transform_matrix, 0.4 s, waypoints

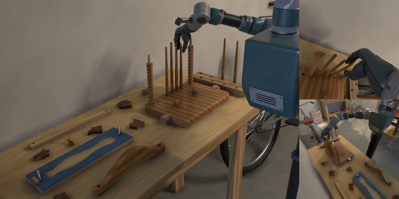R 618 -229 1042, 11 -1 -99, 95 -30 11, 21, tips 15 29 125, 24 65 126, 7 65 125, -10 39 63, -21 39 58. Base. Camera -337 947 1558, 63 -63 -46, -72 -69 -5
matrix: 0.300 0.947 0.113 0.618 0.954 -0.301 -0.010 -0.229 0.025 0.110 -0.994 1.042; gripper: 0.021; thumb: 0.015 0.029 0.125; index: 0.024 0.065 0.126; middle: 0.007 0.065 0.125; ring: -0.010 0.039 0.063; little: -0.021 0.039 0.058
base: 0.000 0.000 0.000

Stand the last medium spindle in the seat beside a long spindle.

matrix: 0.300 0.947 0.113 0.618 0.954 -0.301 -0.010 -0.229 0.025 0.110 -0.994 1.071; ring: -0.010 0.040 0.066; little: -0.021 0.039 0.059
